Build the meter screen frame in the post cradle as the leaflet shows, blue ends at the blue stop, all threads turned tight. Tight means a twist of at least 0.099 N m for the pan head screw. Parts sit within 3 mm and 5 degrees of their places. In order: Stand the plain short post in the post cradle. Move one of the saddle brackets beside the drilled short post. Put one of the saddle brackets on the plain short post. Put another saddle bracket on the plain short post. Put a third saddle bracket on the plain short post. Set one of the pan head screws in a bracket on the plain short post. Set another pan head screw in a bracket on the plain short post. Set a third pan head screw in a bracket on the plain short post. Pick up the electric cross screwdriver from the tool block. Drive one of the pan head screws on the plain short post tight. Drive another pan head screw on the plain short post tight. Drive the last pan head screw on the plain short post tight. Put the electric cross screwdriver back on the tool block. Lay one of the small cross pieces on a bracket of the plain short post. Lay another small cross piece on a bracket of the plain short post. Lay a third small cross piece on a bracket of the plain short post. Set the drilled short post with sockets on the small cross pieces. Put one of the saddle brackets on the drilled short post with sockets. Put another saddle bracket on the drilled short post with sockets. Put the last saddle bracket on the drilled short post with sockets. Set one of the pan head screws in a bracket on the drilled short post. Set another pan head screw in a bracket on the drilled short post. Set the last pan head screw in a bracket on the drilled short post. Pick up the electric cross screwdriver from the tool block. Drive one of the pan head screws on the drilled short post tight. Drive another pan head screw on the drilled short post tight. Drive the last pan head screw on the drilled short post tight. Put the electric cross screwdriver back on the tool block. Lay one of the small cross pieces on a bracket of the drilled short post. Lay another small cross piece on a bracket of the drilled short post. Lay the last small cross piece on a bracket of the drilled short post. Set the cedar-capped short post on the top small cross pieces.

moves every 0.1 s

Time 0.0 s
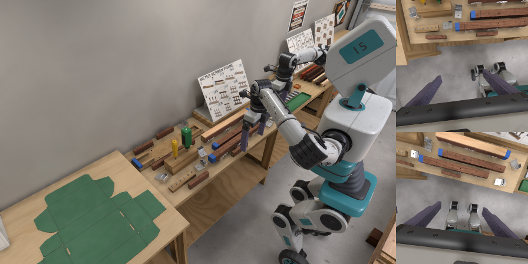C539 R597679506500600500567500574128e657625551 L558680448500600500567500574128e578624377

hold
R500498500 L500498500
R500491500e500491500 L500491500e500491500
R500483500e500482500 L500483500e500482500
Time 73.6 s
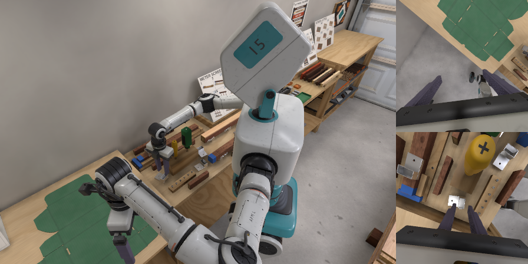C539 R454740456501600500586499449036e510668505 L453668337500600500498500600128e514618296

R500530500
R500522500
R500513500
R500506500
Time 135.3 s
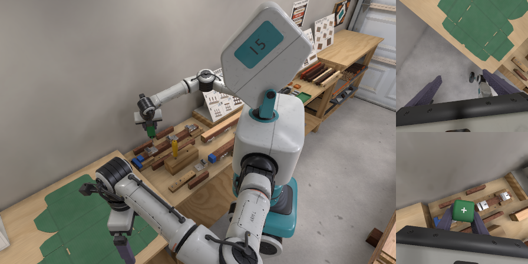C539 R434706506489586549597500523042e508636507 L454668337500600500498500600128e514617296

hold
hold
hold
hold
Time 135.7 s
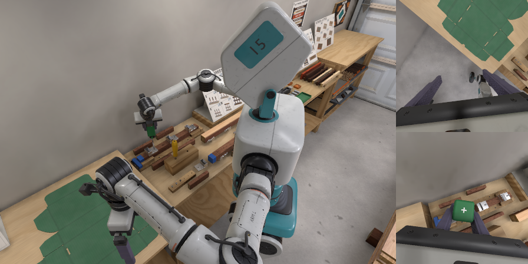C539 R434706506488586549597500524042e508636507 L454668337500600500498500600128e514617296

hold
hold
hold
R501504500500502500500
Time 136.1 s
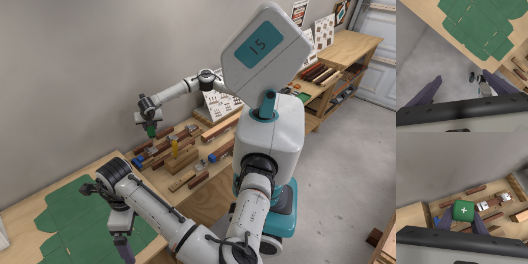C539 R434706506488586549597500525042e508636507 L454668337500600500498500600128e514618296

R500501500500500500500
R500499500499499500500
R500498500500497500500
R500497500500496500500
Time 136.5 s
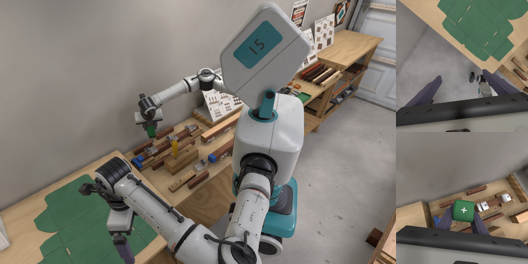C539 R434706506487587548597500526042e508635509 L453668337500600500498500600128e514618296

R500496500500497500500
R500495500500498500500
R500495499500498500500
R500491499
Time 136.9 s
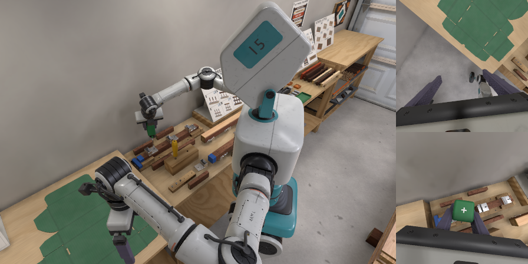C539 R434705506485586548595500531042e509634510 L453668337500600500498500600128e514617296

R501486501500499500500
R505479505500497500500
R511475511499494500500
R522476522499489499500
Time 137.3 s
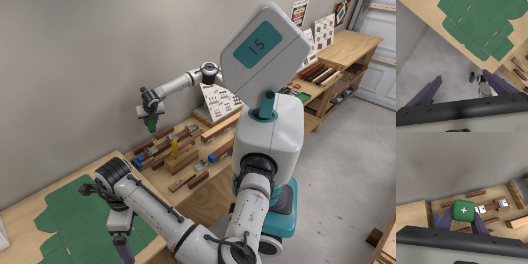C539 R436697509482587547593500536042e513629515 L453668337500600500498500600128e514617296

R532480532499485499500
R537485537500483500500
R538490537500483500500
R534497532500485499500
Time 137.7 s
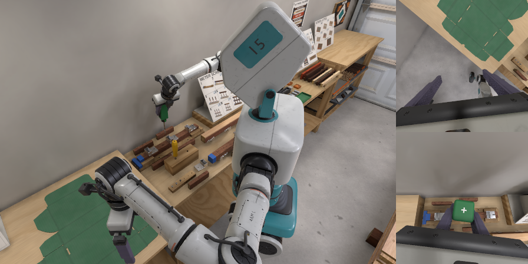C539 R451690523470587540582501558042e534625538 L453668337500600500498500600128e514618296

R527503525501488499500
R517511516501492499500
R508516508500496499500
R503513503
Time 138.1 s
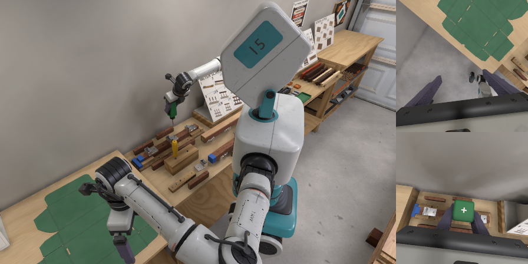C539 R459694531466587536573500568042e546628546 L453668337500600500498500600128e514618296

R501506501
R500503500
hold
hold
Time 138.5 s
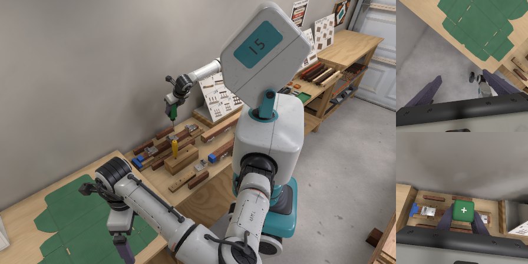C539 R460697531466587536573500568042e546629546 L453668337500600500498500600128e514617296

hold
R501503499
R501508499
R501511499
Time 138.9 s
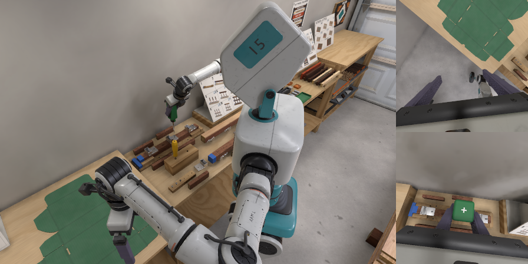C539 R460699531466587536573500568042e545630546 L453668337500600500498500600128e514617296

R501511500
R501510500
R500507500e500500500
R500505500500500501500e499499499
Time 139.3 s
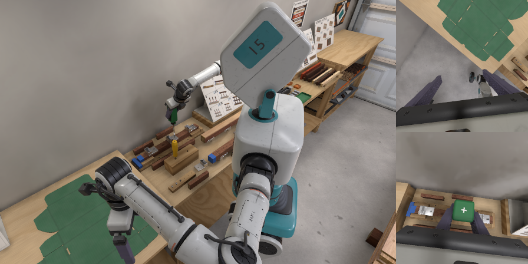C539 R460703531466587536573500568042e545631546 L453668337500600500498500600128e514618296

R500505499
R500506500
R500508500
hold
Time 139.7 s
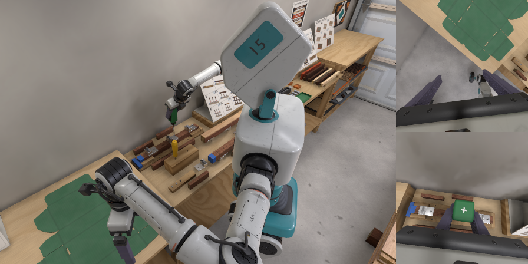C539 R460703531466586537573500568042e545631546 L453668337500600500498500600128e514618296

hold
hold
hold
hold
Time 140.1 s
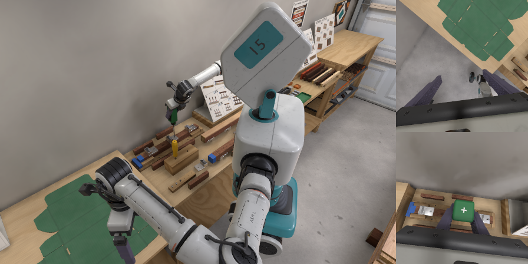C539 R460704531466586537573500568042e545631546 L453668337500600500498500600128e514618296

R500508501
hold
hold
R500508500
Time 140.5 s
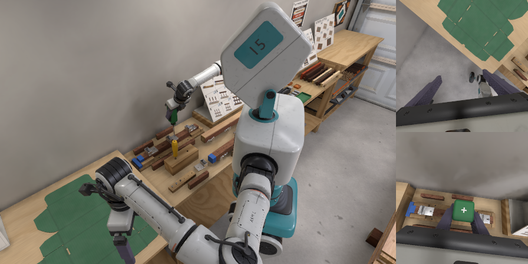C539 R460704531466586537573500568042e545631546 L453668337500600500498500600128e514618296

hold
R500508500
hold
R500508500
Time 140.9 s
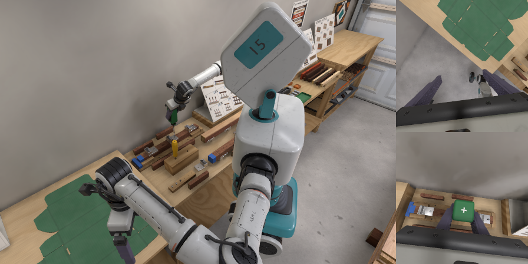C539 R460704531466586537573500568042e545631546 L453668337500600500498500600128e514618296

R500508500
R500508501
R500508501
R500508500
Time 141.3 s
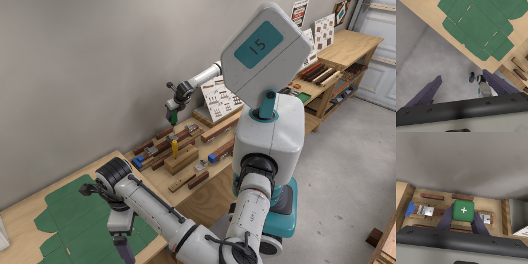C539 R460705531466586537573500568042e545632546 L453668337500600500498500600128e514618296

R500508500
R500509500
hold
hold
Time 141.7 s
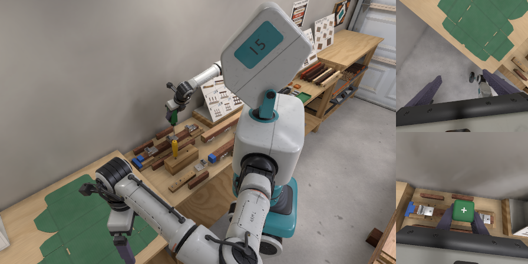C539 R460705531466586537573500568042e544632546 L453668337500600500498500600128e514618296

R500509501
hold
R500509500500500500500
hold
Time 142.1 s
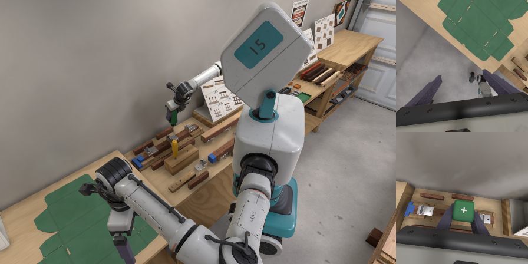C539 R460706531466586537573500568042e544632546 L453668337500600500498500600128e514618296

R501509501
R501509501
hold
R500509501
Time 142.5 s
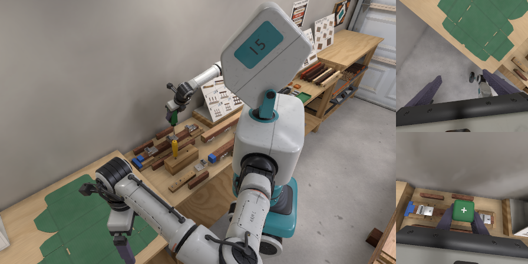C539 R460706531466586537573500568042e544632546 L453668337500600500498500600128e514618296

hold
hold
hold
hold
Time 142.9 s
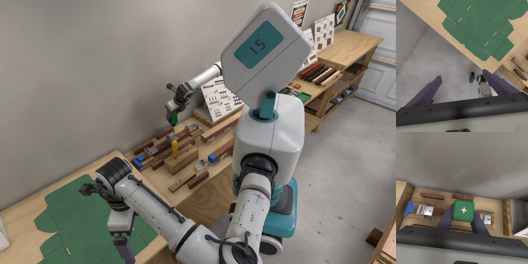C539 R460706531465586537573500569042e544632546 L453668337500600500498500600128e514618296

hold
hold
hold
hold
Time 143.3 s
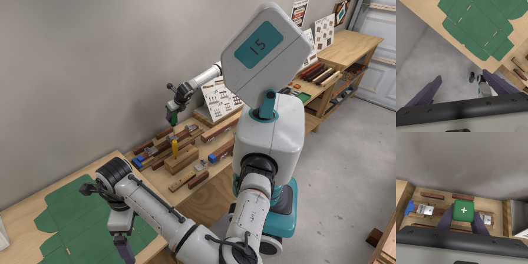C539 R460706531465586536571500570042e545632546 L453668337500600500498500600128e514618296

hold
hold
R501504501500502500500
R501501501500500500500
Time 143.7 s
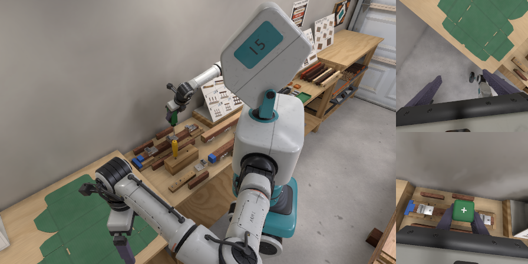C539 R460706531465586536571500570042e545632546 L453668337500600500498500600128e514618296

R500499501500499500500
R500498500500497500500
R500497500500496500500
R500496500500497500500
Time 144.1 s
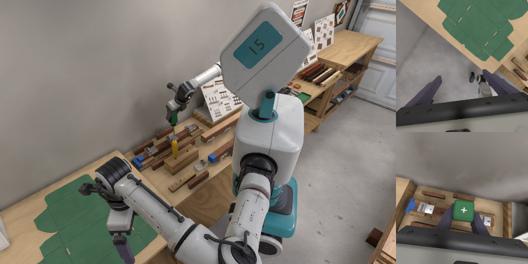C539 R460706531463587534568500573042e547633547 L453668337500600500498500600128e514618296

R500495499500498500500
R500495499500498500500
R500491499
R501485501
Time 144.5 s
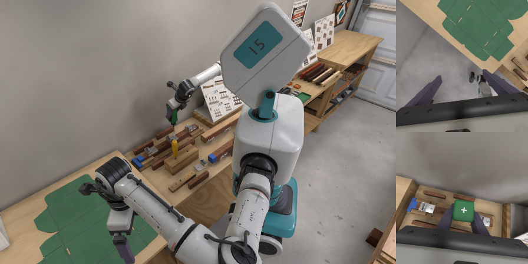C539 R460703531463587533567500575042e547632548 L453668337500600500498500600128e514617296

R506479505500504500500
R514476512500509499500
R525477524499516499500
R535480534499521499500
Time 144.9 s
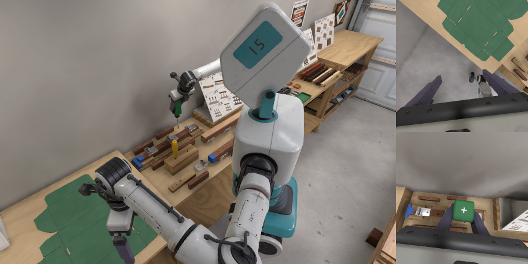C539 R468694538470587538579500562042e552629549 L453668337500600500498500600128e514618296

R542485539500524499500
R543490539500525500500e527499508
R538496535501522500500e523500506
R530502528502518500500
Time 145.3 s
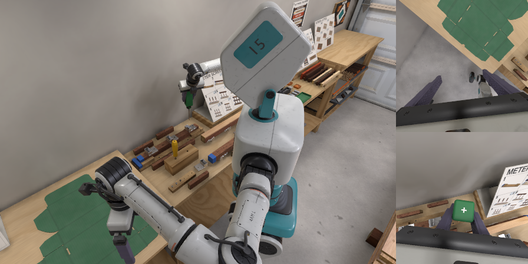C539 R485690554484587547595500532042e564629552 L453668337500600500498500600128e514618296

R520511518502513500500
R511516509501508500500
R504513504
R501507501
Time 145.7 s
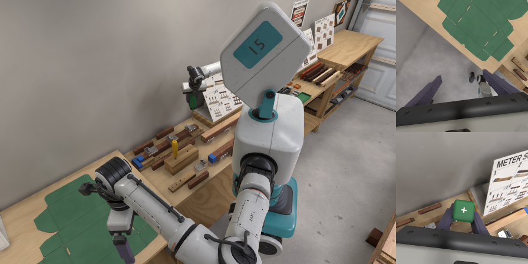C539 R489696558489586549597500522042e566631553 L453668337500600500498500600128e514618296

R500503500
R500501499
hold
hold
R500503499
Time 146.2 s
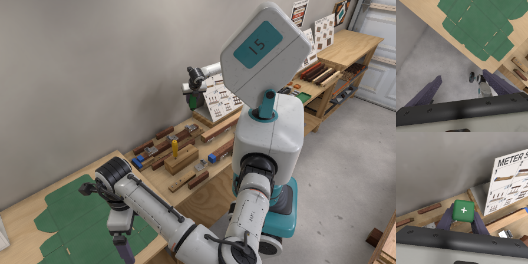C539 R489697558489586549597500522042e566632553 L453668337500600500498500600128e514618296

R500508499
R500511500
R500511500
R500509499
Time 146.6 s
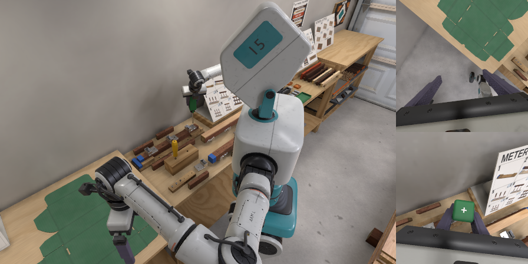C539 R489701558489586549597500523042e566633553 L453668337500600500498500600128e514618296

R500507499
R500506500
R500505500
R500506500
